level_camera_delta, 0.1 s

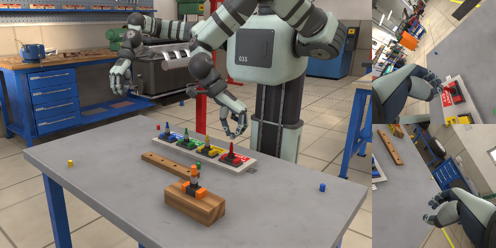R -230 257 1071, 1 100 0, -46 0 -89, 22, tips 12 22 104, 20 56 105, 5 57 105, -8 34 55. L 127 306 779, 0 100 1, -93 0 36, 6, tips 13 -30 104, 20 -47 105, 5 -50 105, -9 -37 47. Base. Camera 411, 0 34 94, 100 0 0

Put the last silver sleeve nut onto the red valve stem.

R500500500t500499500i500500500m500500500r500500500 L500502500500500500494t501492498i499504499m500505498r500501501 B500500500
